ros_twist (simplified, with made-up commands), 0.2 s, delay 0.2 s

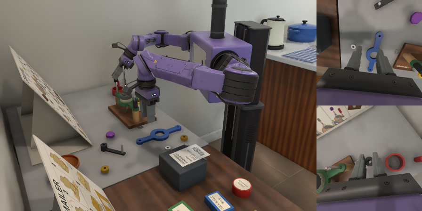R 517 -202 142, 62 3 -79, 4 -100 0, 20. L 400 260 133, 1 0 -100, 40 -92 0, 39. Base. Camera 489 1142 613, -13 -89 -44, -99 16 -2

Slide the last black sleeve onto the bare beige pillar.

right_twist: {linear: {x: -0.047, y: 0.140, z: 0.064}, angular: {x: 0.00, y: 0.00, z: 0.14}}
right_gripper: {position: 0.000}
left_twist: {linear: {x: 0.000, y: 0.000, z: 0.000}, angular: {x: 0.00, y: 0.00, z: 0.00}}
left_gripper: {position: 0.039}
cmd_vel: {linear: {x: 0.000, y: 0.000}, angular: {z: 0.00}}
